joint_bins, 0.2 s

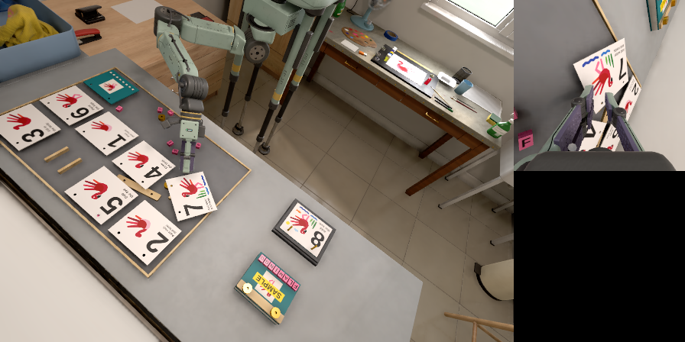R joints 46 97 -86 108 77 -53 -59, 827 181 847, 54 43 -72, 57 45 69, 19. Torso joints 545. Base. Camera 1180 486 1554, -58 -14 -80, -56 79 26

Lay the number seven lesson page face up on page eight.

106 141 125 130 106 98 196 41 129 128 128 128
